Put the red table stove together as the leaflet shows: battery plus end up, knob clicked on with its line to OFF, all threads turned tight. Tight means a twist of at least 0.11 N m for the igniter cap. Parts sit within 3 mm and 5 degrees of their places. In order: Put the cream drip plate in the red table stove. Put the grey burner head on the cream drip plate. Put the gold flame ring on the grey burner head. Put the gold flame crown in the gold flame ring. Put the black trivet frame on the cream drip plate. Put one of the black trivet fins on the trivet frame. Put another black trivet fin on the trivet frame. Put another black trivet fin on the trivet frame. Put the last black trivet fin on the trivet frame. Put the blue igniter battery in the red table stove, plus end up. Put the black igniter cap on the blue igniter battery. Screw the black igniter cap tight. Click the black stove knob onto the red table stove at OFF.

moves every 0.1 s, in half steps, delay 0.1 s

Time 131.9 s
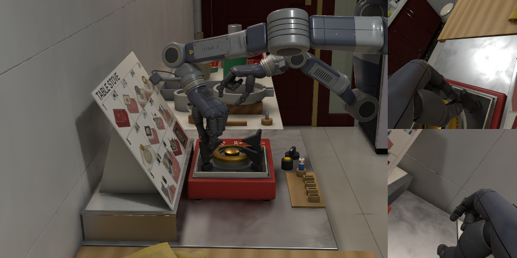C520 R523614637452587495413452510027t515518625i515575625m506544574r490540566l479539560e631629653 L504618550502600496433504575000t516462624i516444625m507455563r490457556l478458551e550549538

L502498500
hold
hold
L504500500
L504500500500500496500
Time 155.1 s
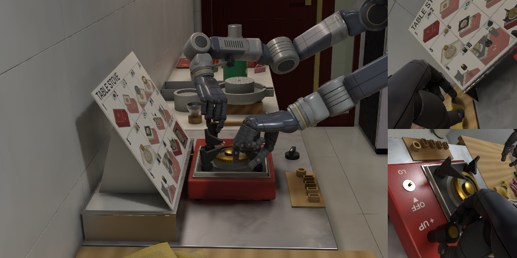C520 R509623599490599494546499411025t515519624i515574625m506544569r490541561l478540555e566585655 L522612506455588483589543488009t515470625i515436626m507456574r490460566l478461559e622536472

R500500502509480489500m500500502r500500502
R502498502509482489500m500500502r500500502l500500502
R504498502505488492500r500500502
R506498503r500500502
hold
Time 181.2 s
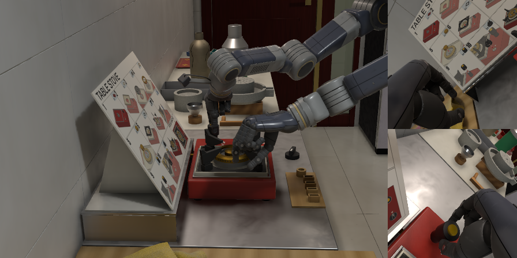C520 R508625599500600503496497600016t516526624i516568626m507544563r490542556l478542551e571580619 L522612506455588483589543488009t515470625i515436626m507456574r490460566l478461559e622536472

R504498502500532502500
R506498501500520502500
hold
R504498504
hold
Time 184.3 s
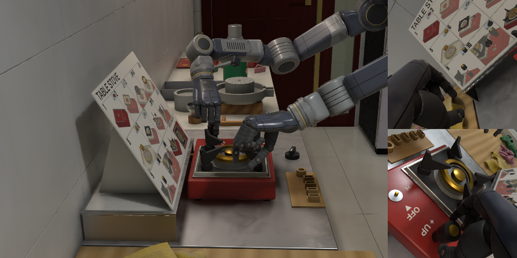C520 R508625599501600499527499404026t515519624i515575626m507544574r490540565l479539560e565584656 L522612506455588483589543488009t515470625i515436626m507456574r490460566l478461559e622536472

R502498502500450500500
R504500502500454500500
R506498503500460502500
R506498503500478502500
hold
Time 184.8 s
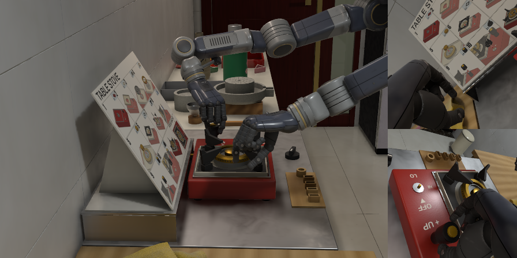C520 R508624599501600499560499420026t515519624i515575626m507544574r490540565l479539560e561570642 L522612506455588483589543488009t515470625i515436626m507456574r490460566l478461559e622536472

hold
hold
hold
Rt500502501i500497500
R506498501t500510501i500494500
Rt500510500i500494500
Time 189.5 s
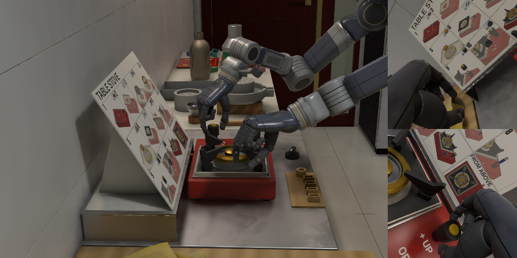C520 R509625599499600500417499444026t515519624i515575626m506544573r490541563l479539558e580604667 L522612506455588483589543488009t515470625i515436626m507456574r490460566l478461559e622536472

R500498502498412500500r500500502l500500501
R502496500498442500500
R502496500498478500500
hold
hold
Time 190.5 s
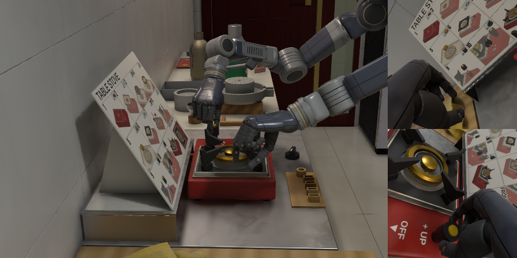C520 R508625599499600499462499407017t515525625i515570626m506544574r490541566l479539560e575598668 L522612506455588483589543488009t515470625i515436626m507456574r490460566l478461559e622536472

Rt501509498i501491498m500500499r500500499l500500499
Rt501518495i502483495m500500497r500500497l501500497
Rt502525492i503478492
Rm500500497r500500497l501501497
R502498502500512500500t501517495i502485496m500500497r500500497l501500497
R502498502500528500500t501510497i502491498m500500497l500500498
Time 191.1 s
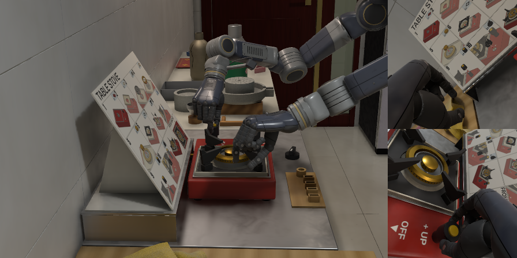C520 R509625599500600499462499408015t515526624i515568625m506544570r490541562l479540556e576598668 L522612506455588483589543488009t515470625i515436626m507456574r490460566l478461559e622536472

R500498502500534502500m500500497r500500497l500500498
R500498502500536502500t503513497i502488497m500500497l500500498e509510507
R502498502500536500500t503516496i501486496m500500497r500501497l500501498
R502498502500534500500t504518495i501484495m500500497l500501498
R502498502500534500500t506520495i502482495
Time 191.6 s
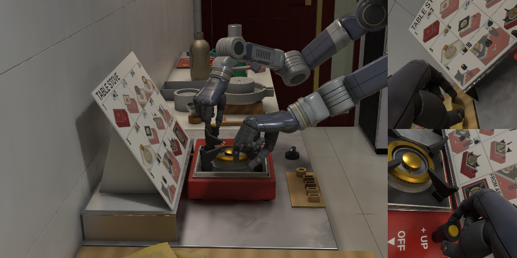C520 R508625599499600499435499424015t512526624i516568625m506544565r490541558l479540553e579601669 L522612506455588483589543488009t515470625i515436626m507456574r490460566l478461559e622536472

R502498504500536500500t507522494i502480494m500501498r499501499l500501499
R502498504500536502500t508523493i502479493r499501499l500501499
R502498502500536502500m500501499
R502498502500536500500r500501499
R502498504502536500500
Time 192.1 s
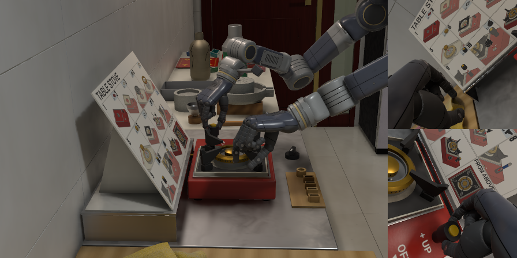C520 R509625599498600499414498449015t512527624i516568625m506545563r490542556l478542551e580604666 L522612506455588483589543488009t515470625i515436626m507456574r490460566l478461559e622536472

R502498504502536500500
R502498502500534500500t510522493
R502498504500528500500
R502498504500518500500e496494494
R502498504500514500500t514522493
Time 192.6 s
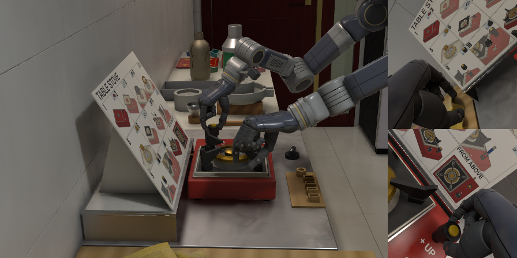C520 R508625599498600500403498475014t509527623i516567625m506545563r490543556l478542551e580604663 L522612506455588483589543488009t515470625i515436626m507456574r490460566l478461559e622536472

R502498502500498500500
Rt516523493i502480493
hold
hold
hold
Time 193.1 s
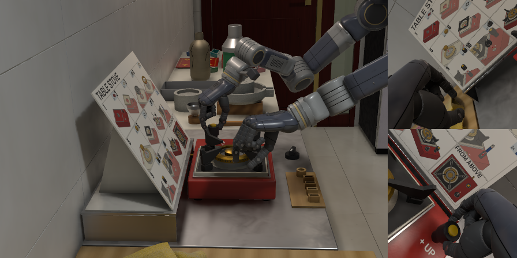C520 R508625599498600500403498474014t510527624i516567625m506545563r490543556l478542551e580604663 L522612506455588483589543488009t515470625i515436626m507456574r490460566l478461559e622536472

Rt512516496i501486496
R504496502t504505499i500496499
R504494502t500499500i500501500
R502492502t500497500i500502500
R502492502t500496500i500502500
Rt501495500i500503500m500500501
Rt503494500i499506500m500499505r500498503l500499501
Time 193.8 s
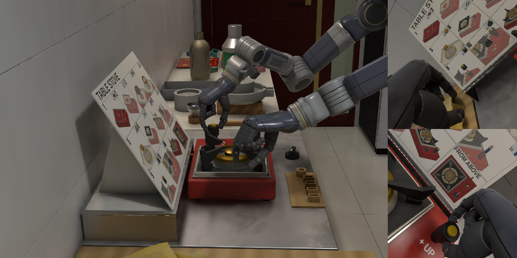C520 R508624599498600500403498475019t509524624i516570625m506545563r490543556l478542551e579604663 L522612506455588483589543488009t515470625i515436626m507456574r490460566l478461559e622536472

Rt504495500i499505500m500498507r500498506l501498505
R502496502t504498500i499502500m500498508r500499504l500499504 L506498503t500501500i500499500
R502480504500502502500m500500506r500500503l500499503 L526502518500502498500
R505464510499504506500m500501504r500500502l501498503 L547506536499504494500
R517460531497510514500t501500501l501499503 L561508555501506490500
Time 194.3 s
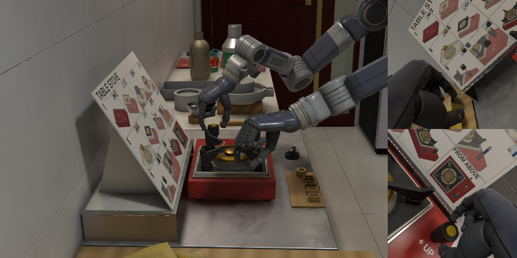C520 R508622599498600500403498475026t514518624i515575625m506543572r490541561l478540555e579603663 L524612508456588484590543488010t515471625i515435626m507456574r490460566l478461559e623536472

R527466556496514520500r500500502 L564510573501508488500e498498500
R534480571494518525500m500500501r500500502 L561512585501508488500
R535488577494520527500r500500502l500500502 L556512590501510486500
R535494577494520529500r500500502 L550512590501510486500
R535498579492518527500 L544514591503510488500e420516509
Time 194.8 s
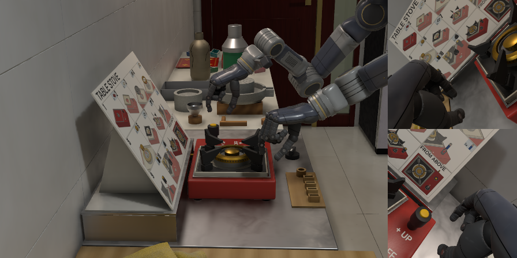C520 R514615613478598497403478489026t515518625i515575625m506544574r490541564l479539559e591612671 L540615527464593487593533482011t515471625i515435626m507456574r490460566l478461559e620536472

R537500577490518527500 L542514593503508488500
R534500575490518527500 L540514595503508486500
R529500564492514521500 L538514597503510486500e384548534
R524500550493510515500 L536516597503510488500e380558548
R514500529497506508500 L532518598503510488500e383564562
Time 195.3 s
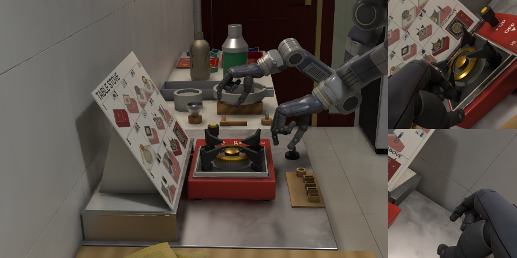C520 R523614634454589494411454508026t515518625i515575625m506544574r490541566l479539560e628628663 L553620555476597493594521473011t515471625i515435626m507456574r490460566l478461559e588548480

L530520598503510488500e390566577
L528520598503510488500e405568584
L528522598503510488500e419566593
L528524598503510488500e432558596
L528528596505510490500e448554595
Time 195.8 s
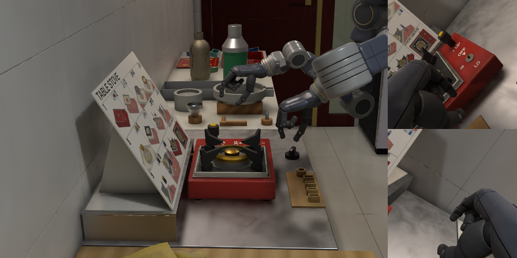C520 R523614637452587495413452510026t515518625i515575625m506544574r490541566l479539560e630628661 L561626582487599497593511465011t515471625i515435626m507456574r490460566l478461559e563566504

L524534590505510490500e465552585
L521540583505508490500e476546572
L515542561503506492500
L509540535504506496500
L505524516
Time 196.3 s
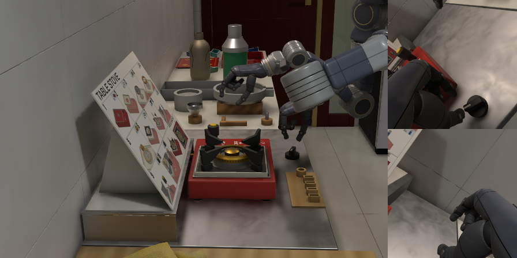C520 R523614637452587495413452510026t515518625i515575625m506544574r490541566l479539560e630628661 L566637603497600501591503459011t515471625i515435626m507456574r490460566l478461559e558578521

hold
hold
hold
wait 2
R502498498 L502500498
hold
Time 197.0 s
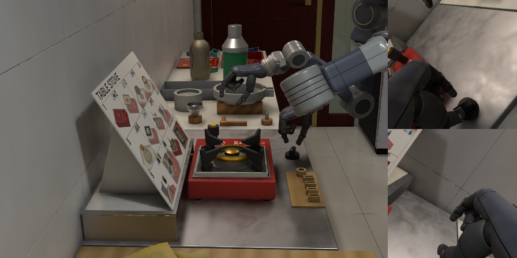C520 R523614637452587495413452510026t515518625i515575625m506544574r490541566l479539560e630628661 L566639604497600502591504458011t515471625i515435626m507456574r490460566l478461559e558578521

L500500498
hold
hold
L502498500
L504506500
L506518499
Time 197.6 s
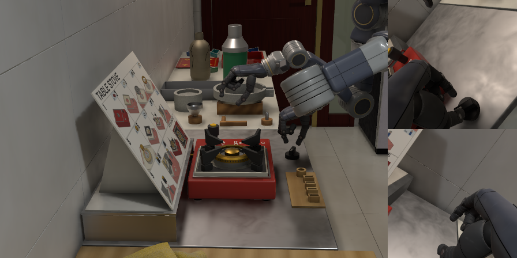C520 R523614637452587495413452510026t515518625i515575625m506544574r490541566l479539560e629628662 L566639603497600502591504458011t515471625i515435626m507456574r490460566l478461559e558578521

L504528500498500498500
L502528500e500506502
L504520500
L502508500
hold
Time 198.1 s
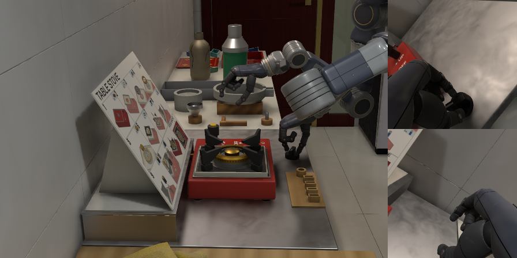C520 R523614637452587495413452510026t515518625i515575625m506544574r490541566l479539560e629628662 L567645603498600501591502458011t515471625i515435626m507456574r490460566l478461559e559581522

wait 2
Lt500494500i500506500
hold
Lt500494500i501506500
Lt500495500i501506500
Lt500497500
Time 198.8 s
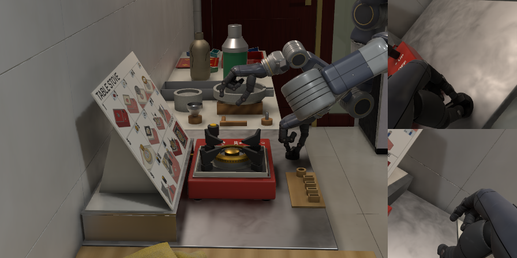C520 R523614636452587495413452510026t515518625i515575625m506544574r490541566l479539560e629628662 L567645603498600501591503458002t515466625i516441626m507456574r490460566l478461559e559580522

Lt500491497i501510496m500500499r500500499
Lt502481493i503519492m500500497r500500497l501500497
Lt503474488i505524488
Lm500500497r500500497e509514489
Lt503474489i505525488m500500497r500500497l501500498e528544478
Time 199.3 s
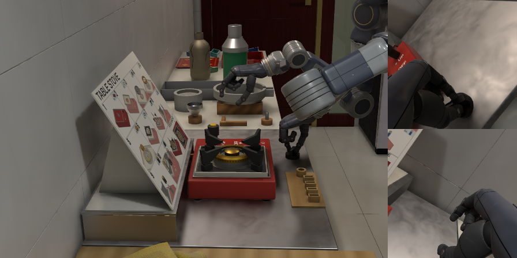C520 R523614637452587495413452510026t515518625i515575625m506544574r490541566l479539560e630628661 L567645603498600501590503458000t515464624i516443625m507456571r490460563l479461557e559582521

Lm500500497r500500497l501500498e542562470
Lm500500497r500500497l500500498e550568472
Lm500500497r500500497l500500498e554568477
Le559566481
Lm500500497r500499498l500499498e563562487
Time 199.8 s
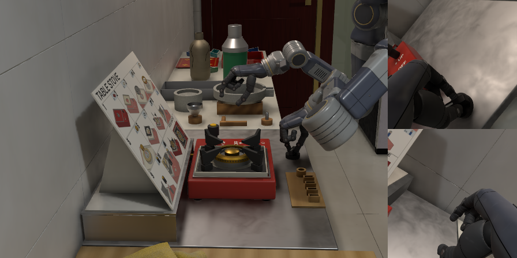C520 R523614636452587495413452510026t515518625i515575625m506544574r490541566l479539560e629628662 L567645603498600501591502458000t515464624i516443625m507456567r491461559l479461553e573599515

Le563558491
Lm500500497r500499498e566556496
L502496500500502502500e560548501
L502476500500506502500m500499498r499499499l500499499e530522501
L500458498500512500500e498498498
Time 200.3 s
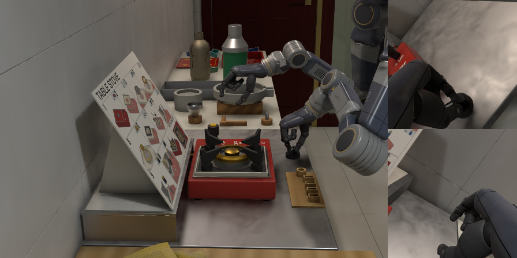C520 R523614636452587495413452510026t515518625i515575625m506544574r490541566l479539560e630628661 L567644603497600501590503456000t515464624i516443625m507456563r491459557l479460552e587611514

L494450499500524500500
L488448497500538500500r500498499l500499499
L475444494500550498500
L463442489500558498500
L449446488500562500500
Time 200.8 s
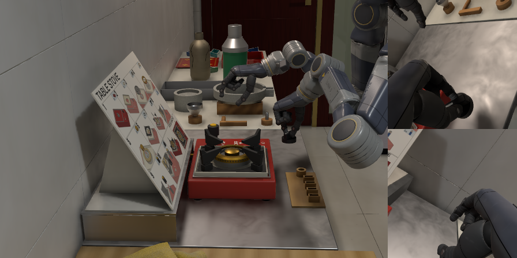C520 R523614636452587495413452510026t515518625i515575625m506544574r490541566l479539560e629628662 L562630602499600501571502430000t515464624i516443625m507455563r490457556l478458551e582604509

L439454485500564500500
L430466484500564498500
L426476484502562498500
L431490486502558500500
L443504489502552500500
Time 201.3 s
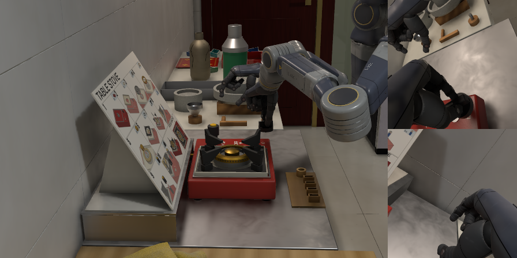C520 R523614636452587495413452510026t515518625i515575625m506544574r490541566l479539560e629628662 L542621598500600502516502401000t515464624i516443625m507455563r490457556l478458550e572583500

L461518493502542500500
L476524496502532502500
L490516497502518502500
hold
L504500500
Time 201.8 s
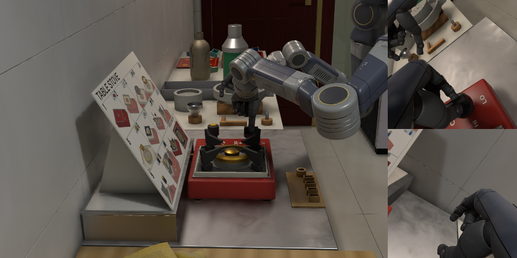C520 R523614636452587495413452510026t515518625i515575625m506544574r490541566l479539560e630628661 L535625597501600504492504400000t515464624i516443625m507455563r490457556l478458550e570585504

hold
hold
hold
L502500500500496500500
L504502500502492502500
L504504500502492502500
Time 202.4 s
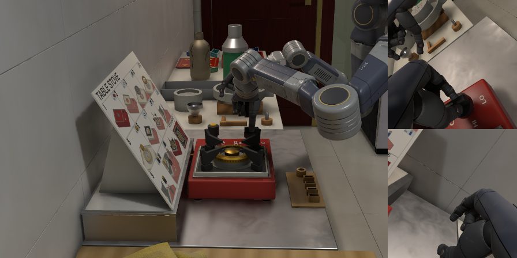C520 R523614636452587495413452510026t515518625i515575625m506544574r490541566l479539560e630628661 L536625596500600504495504400000t515464624i516443625m507455563r490457556l478458550e571586503

L504506500e504498496
L502508500t505474489
L502510500
L502510502
L502508502
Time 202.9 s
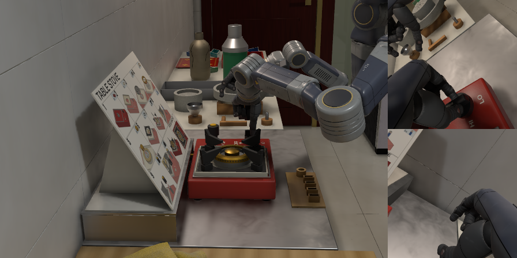C520 R523614636452587495413452510026t515518625i515575625m506544574r490541566l479539560e630628661 L536627597500600505496505400000t516464624i516443625m507455563r490457556l478458550e572586503

L502510500
L502510500
L502506500
hold
hold
hold
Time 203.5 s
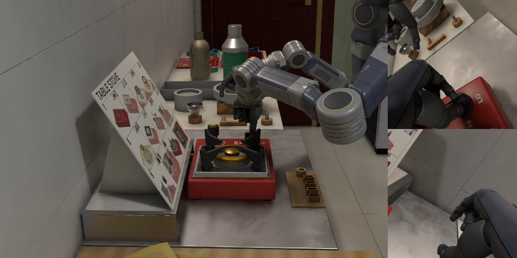C520 R523614636452587495413452510026t515518625i515575625m506544574r490541566l479539560e630628661 L536629597499600505496505400000t516464624i516443625m507455563r490457556l478458550e572587503

L502498500500504500500
L502496500500506500500
L502500500
L502504500
L502508500
L502512500
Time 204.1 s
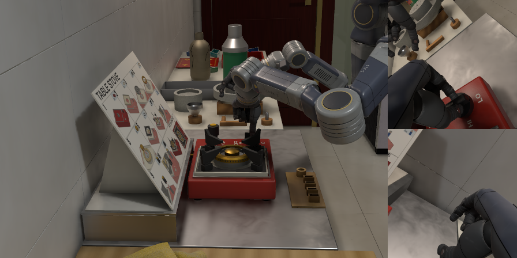C520 R523614636452587495413452510026t515518625i515575625m506544574r490541566l479539560e630628661 L536629597500600505494505400000t516464624i516443625m507455563r490457556l478458550e572588504

L502514500
L502518500
L502520500
L502524498t503475490i505525489
L502526498
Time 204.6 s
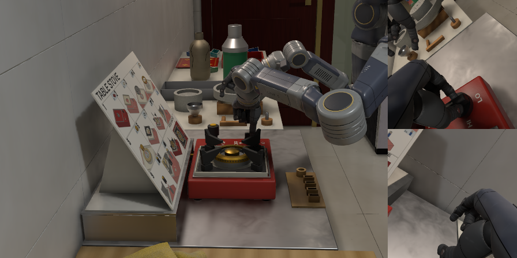C520 R524614636452587495413452510026t515518625i515575625m506544574r490541566l479539560e630628661 L536630597499600506494505400000t516464624i516443625m507455563r490457556l478458550e572588504

L502530500
L502534500
L498500500500500500500
L500500500498500500500
hold
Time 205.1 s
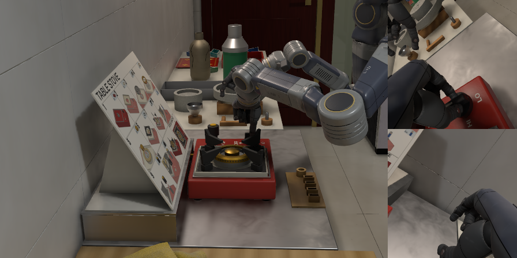C520 R524614636452587495413452510026t515518625i515575625m506544574r490541566l479539560e630628661 L536629597499600505494505400000t516464624i516443626m507455563r490457556l478458550e572588504

L502504500500500500500t502474489i505525488
hold
hold
L504502500496500500500
L506500499
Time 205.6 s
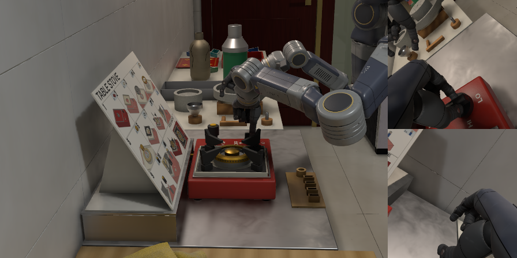C520 R524614636452587495413452510026t515518625i515575625m506544574r490541566l479539560e630628661 L536629597499600505494505400000t516464624i516443626m507455563r490457556l478458550e572588504

L504498500496502500500
L504496500
hold
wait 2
Lt501487495i502513495
L504498498t501500500i500501500
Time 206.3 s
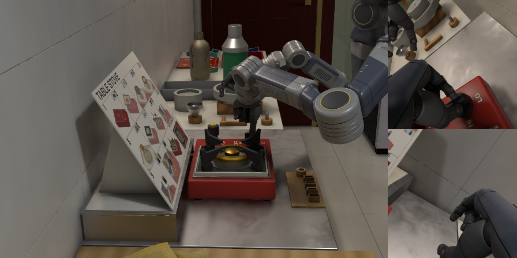C520 R523614637452587495413452510026t515518625i515575625m506544574r490541566l479539560e630628661 L536629597499600503493503400000t515464624i516443626m507455563r490457556l478458550e571587504

L504496500t500502500i500499500
L504494500t500503500i500498500
R502500500 Lt500503500i500497499
Lt500507500i499493499m500500502r500501502l500501501
Lt500507500i499492499m500502506r500503503l501502505
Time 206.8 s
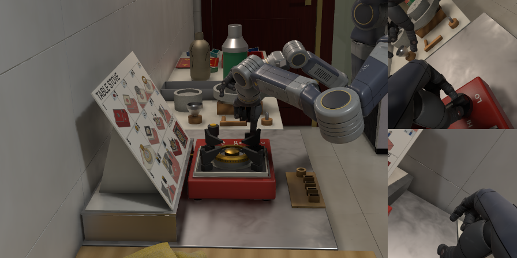C520 R523614636452587495413452510026t515518625i515575625m506544574r490541566l479539560e630628661 L536629597499600503493503400006t515468624i516439626m507455563r490457556l478458550e572587504

Li499495500m500501504r500502506l500502504
Li500498500m499501507r500501504l501502506
L502496500t500504500i500497500
L502478500500498500500t500512500i500489500m500500505r500500502l501500504
L502460496500496500500t500520500i500481500r500500502l500500502
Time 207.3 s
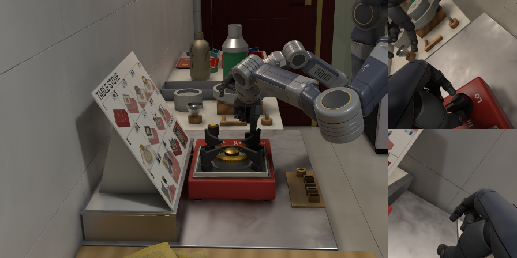C520 R523614636452587495413452510026t515518625i515575625m506544574r490541566l479539560e630628661 L536628596499600503493503400017t515476624i515430625m506457571r490460562l479461558e571587504

L500448480498484504500t500518500i500482500m500500502r500500502e502470476
L496442458497472508500r500500502e516464456
L492450430497462510500m500500501r500500502e539472443
L491462412497458512500r500500502
L490472403497456514500
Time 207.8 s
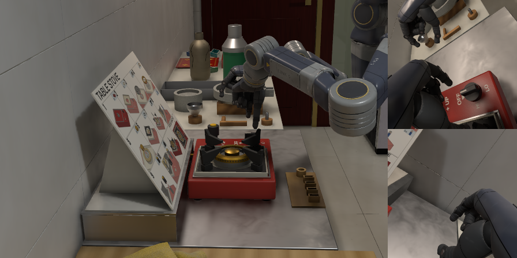C520 R523614636452587495413452510026t515518625i515575625m506544574r490541566l479539560e630628661 L534615585493600500516501401047t515495624i515411625m506456574r490460565l478461559e575580495

L487480399497454514500
L487488399497454514500e582502451
L487494399499456516500e587506459
L487496399499456516500e590514468
L487498399501456516500e589522481
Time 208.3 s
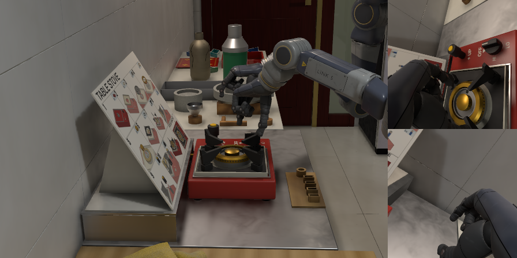C520 R523614636452587495413452510026t515518625i515575625m506544574r490541566l479539560e630628661 L530611557480598493556505417047t515496624i515411625m506456574r490460566l478461559e598581480

L487498399502456518500e590528490
L487500399504456520500e588534501
L488502401506458520500
L487504399506458520500
L487504399506458520500
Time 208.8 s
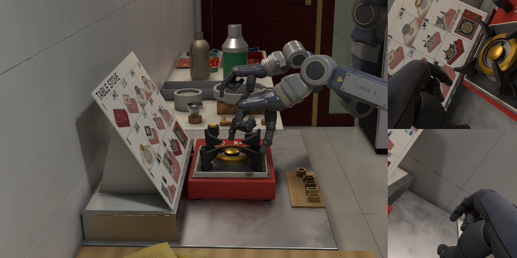C520 R523614636452587495413452510026t515518625i515575625m506544574r490541566l479539560e630628661 L525611526467593485584522450047t515496624i515411625m506456574r490460566l478461559e627592480

L487504399508458521500
L488502403508460521500e549542536
L490500410508464519500
L492500426507474515500
L493498446505482510500
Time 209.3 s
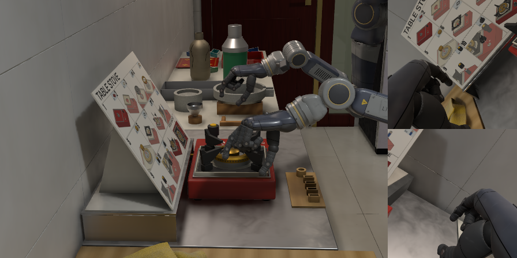C520 R523614636452587495413452510026t515518625i515575625m506544574r490541566l479539560e630628661 L521612500456588480590540482047t515496624i515411625m506456574r490460566l478461559e639602489

L498498472
L501498492500496502500
hold
hold
hold
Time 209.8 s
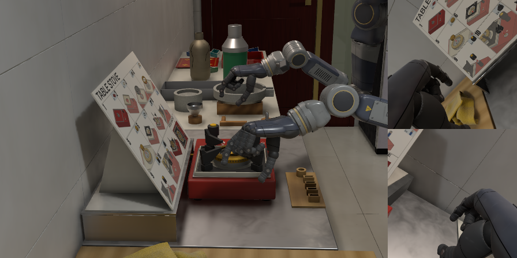C520 R523614636452587495413452510026t515518625i515575625m506544574r490541566l479539560e630628661 L521612496456587479590542487047t515496624i515411625m506456574r490460566l478461559e639603490

hold
hold
L502496504
hold
hold
hold
L502500502
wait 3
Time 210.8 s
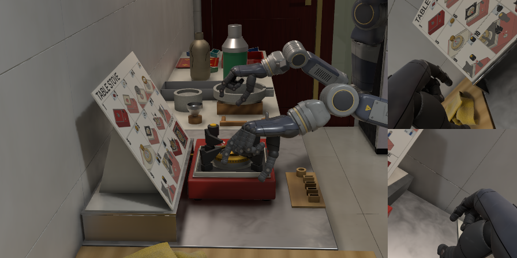C520 R523614636452587495413452510026t515518625i515575625m506544574r490541566l479539560e630628661 L521612497456587479590542487047t515496624i515411625m506456574r490460566l478461559e639603490

hold
hold
hold
hold
hold
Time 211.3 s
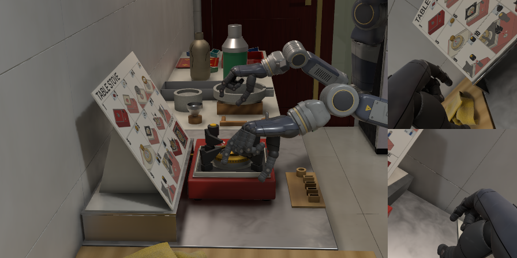C520 R523614636452587495413452510026t515518625i515575625m506544574r490541566l479539560e630628661 L521612497456587479590542487047t515496624i515411625m506456574r490460566l478461559e639603490

hold
hold
hold
hold
hold
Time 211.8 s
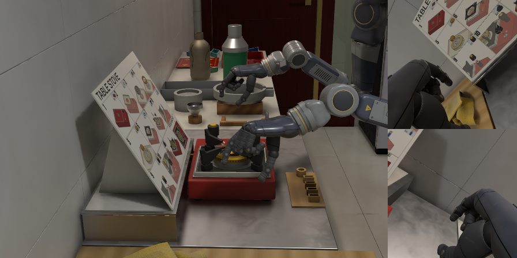C520 R523614636452587495413452510026t515518625i515575625m506544574r490541566l479539560e630628661 L521612497456587479590542487047t515496624i515411625m506456574r490460566l478461559e639603490

done
